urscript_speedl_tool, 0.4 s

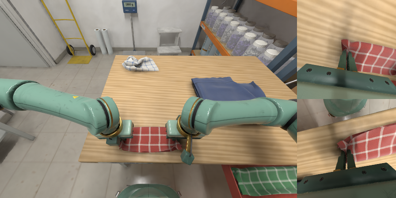R 108 434 147, -6 99 8, -100 -6 0, 6. L -101 434 148, 6 99 9, 100 -6 1, 5. Base. Head 0 52. Camera 1249, 0 79 61, 100 0 0

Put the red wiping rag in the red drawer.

speedl(in_tool([-0.025, 0.007, -0.080, 0.00, 0.00, 0.00]), a=5) # right
rq_move(245) # right
speedl(in_tool([0.026, 0.005, -0.078, 0.00, 0.00, 0.00]), a=5) # left
rq_move(246) # left
set_base([0.000, 0.000, 0.000])
set_head([0.00, 0.00])
